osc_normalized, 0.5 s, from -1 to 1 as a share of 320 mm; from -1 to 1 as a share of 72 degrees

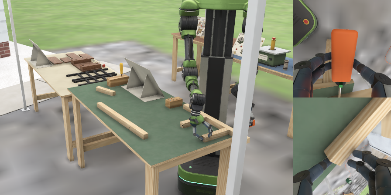R 650 -20 837, 19 55 -81, -20 83 52, 35, tips 0 -28 145, 12 31 145, -12 18 146. L 379 237 823, 22 12 -97, 69 68 24, 35, tips 0 26 145, 12 -26 146, -12 -26 146. Base. Camera 2438 15 1815, -90 -21 -38, -22 97 0

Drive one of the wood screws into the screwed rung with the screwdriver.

[0.000, 0.000, 0.000, 0.000, 0.000, 0.000, 0.68, 0.000, 0.000, 0.000, 0.000, 0.000, 0.000, 0.000, 0.000, 0.000, 0.005, -0.006, 0.001, 0.000, 0.000, 0.000, 0.68, 0.000, 0.000, 0.000, 0.000, 0.000, 0.000, 0.000, 0.000, 0.000, 0.000, 0.000, 0.000]
